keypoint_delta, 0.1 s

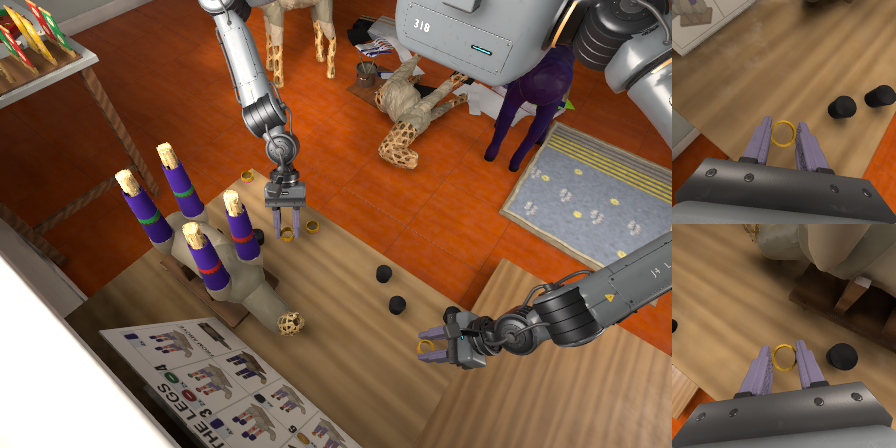R -93 781 503, 3 82 -57, -100 0 -4, 34. L 217 783 225, -57 81 8, 14 0 99, 34. Base. Camera 838, 3 83 56, 100 -3 0

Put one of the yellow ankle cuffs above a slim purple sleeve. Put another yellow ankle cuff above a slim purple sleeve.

R489462501494500499503500500 L463464515501502497502502506 B500500500
